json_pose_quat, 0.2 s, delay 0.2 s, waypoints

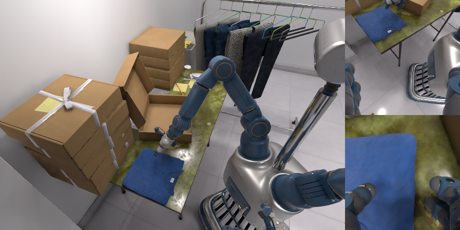R 478 -330 66, 51 -13 -85, -66 -69 -29, 66, tips 0 -45 116, 15 44 117, -15 44 117. L 369 190 314, 5 -75 -67, -98 -15 10, 115, tips 0 72 116, 15 -71 117, -15 -71 117. Camera 634 289 931, -25 -67 -70, -93 37 -2
{"right": {"position": [0.478, -0.330, 0.066], "rotation": [0.045, -0.879, 0.389, -0.271], "gripper": 0.066, "thumb": [0.000, -0.045, 0.116], "index": [0.015, 0.044, 0.117], "middle": [-0.015, 0.044, 0.117]}, "left": {"position": [0.369, 0.190, 0.314], "rotation": [0.299, 0.705, -0.579, 0.279], "gripper": 0.115, "thumb": [0.000, 0.072, 0.116], "index": [0.015, -0.071, 0.117], "middle": [-0.015, -0.071, 0.117]}}

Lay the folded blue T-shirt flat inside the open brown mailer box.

{"right": {"position": [0.480, -0.330, 0.060], "rotation": [0.041, -0.882, 0.382, -0.271], "gripper": 0.067, "index": [0.015, 0.044, 0.118], "middle": [-0.015, 0.044, 0.118]}, "left": {"position": [0.369, 0.189, 0.314]}}
